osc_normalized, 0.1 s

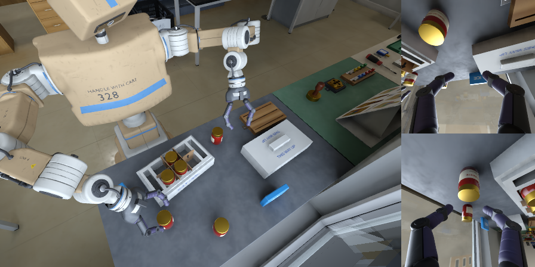R 581 -66 109, 35 45 -82, -79 61 0, 58, tips 0 -38 146, 0 37 146. L 437 332 149, 55 -15 -82, 27 96 0, 55, tips 0 36 146, 0 -35 146. Base. Camera 750 -44 741, -49 31 -82, 51 86 2

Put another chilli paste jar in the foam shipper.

[-0.003, 0.002, -0.033, 0.000, 0.000, 0.000, 0.07, 0.000, 0.000, 0.000, 0.000, 0.000, 0.000, 0.000, 0.000, 0.000, 0.000, 0.000, 0.000, 0.13, 0.000, 0.000, 0.000, 0.000, 0.000, 0.000, 0.000, 0.000, 0.000]
